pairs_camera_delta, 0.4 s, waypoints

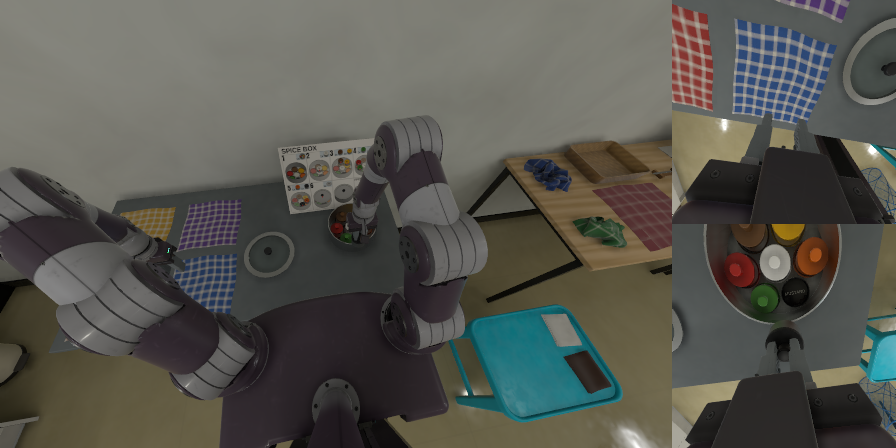R 84 40 818, -1 53 85, 98 -15 10, 18. L -506 137 700, 0 53 85, 99 -14 9, 33. Base. Head -10 58. Camera 1677, 0 -53 -85

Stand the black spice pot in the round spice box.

R: position x=+25 y=-40 z=+41 rotation rx=+0.4 ry=-5.4 rz=-9.3 grip=-7 | L: position x=+0 y=+0 z=+0
